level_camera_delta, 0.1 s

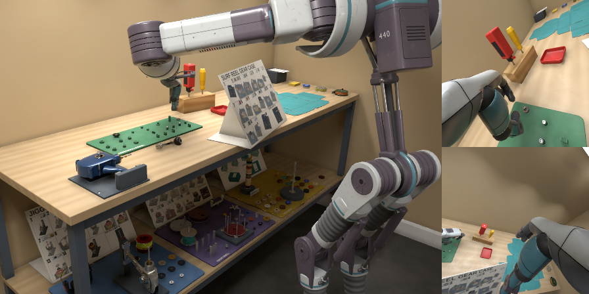R 165 17 1770, 0 100 0, -43 0 90, 119, tips 21 -14 152, 30 130 154, 6 130 155. L -184 521 1756, -1 100 4, 5 4 -100, 14, tips 24 -34 133, 26 -81 135, 8 -55 93. Base. Camera 584, 1 37 93, 100 -3 0

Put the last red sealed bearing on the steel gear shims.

R500500500t500500500 L499512509499502500497t500499499i500503499m500500499 B500500500
